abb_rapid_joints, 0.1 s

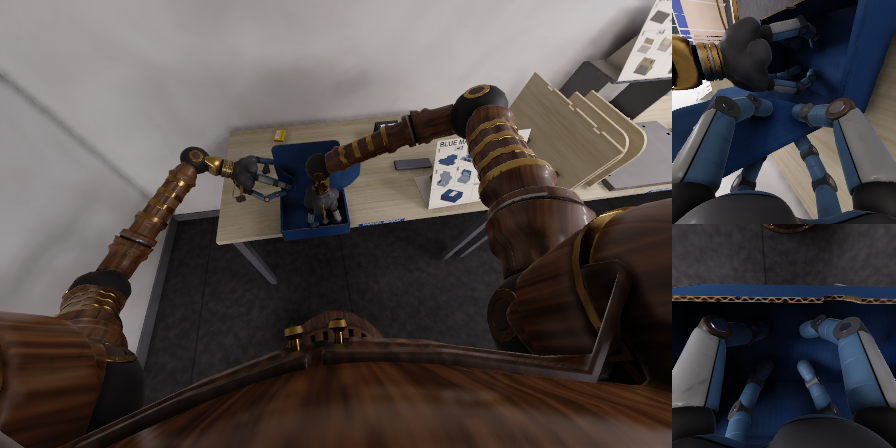R joints 24 85 -119 102 78 -62 38, 588 -28 21, 0 1 -100, 71 71 1, 65, tips 0 -42 179, 42 0 179, -1 43 179, -38 2 179. L joints 59 50 -83 94 103 -71 -22, 665 103 156, -2 -85 -53, -70 39 -60, 42, tips 0 29 179, 36 1 180, -1 -33 180, -31 0 179. Torso joints 363. Base. Camera 99 -8 811, 49 -7 -87, -15 -99 0
T_ROB_R: MoveAbsJ [23.7,85.1,-119.5,102.4,77.6,-62.1,38.1], vmax, fine, tool0;
T_ROB_R: g_MoveTo 64.9;
T_ROB_R: Set_thumb [0.0,-41.6,179.0];
T_ROB_R: Set_index [41.8,0.1,179.3];
T_ROB_R: Set_middle [-0.6,43.0,179.3];
T_ROB_R: Set_ring [-38.3,2.0,178.8];
T_ROB_L: MoveAbsJ [59.1,50.1,-83.1,93.9,102.5,-71.0,-22.4], vmax, fine, tool0;
T_ROB_L: g_MoveTo 42.2;
T_ROB_L: Set_thumb [0.0,29.3,179.0];
T_ROB_L: Set_index [35.7,1.1,179.9];
T_ROB_L: Set_middle [-0.9,-32.5,179.5];
T_ROB_L: Set_ring [-30.8,0.2,179.3];
Set_torso [363.4];
Set_base [0.0,0.0,0.0];

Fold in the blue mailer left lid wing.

T_ROB_R: MoveAbsJ [23.1,84.2,-120.5,101.5,76.6,-61.7,38.4], vmax, fine, tool0;
T_ROB_R: g_MoveTo 57.4;
T_ROB_R: Set_thumb [0.0,-38.6,179.0];
T_ROB_R: Set_index [39.8,2.1,180.3];
T_ROB_R: Set_middle [1.4,38.0,178.4];
T_ROB_R: Set_ring [-37.9,3.8,179.3];
T_ROB_L: MoveAbsJ [58.4,50.1,-83.0,93.8,102.2,-70.5,-21.8], vmax, fine, tool0;
T_ROB_L: g_MoveTo 34.0;
T_ROB_L: Set_thumb [0.0,17.3,179.0];
T_ROB_L: Set_index [21.6,0.1,178.9];
T_ROB_L: Set_middle [0.3,-34.6,178.7];
T_ROB_L: Set_ring [-27.8,0.2,179.3];
Set_torso [362.1];
